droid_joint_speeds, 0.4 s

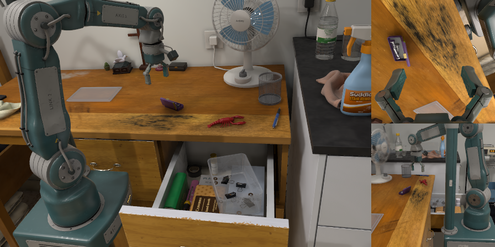R joints -62 4 105 0 74 -89, 212 357 1089, -2 -5 -100, -49 -87 5, 70. Camera 559 -594 1514, -23 82 -51, 97 21 -11

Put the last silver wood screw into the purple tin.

done
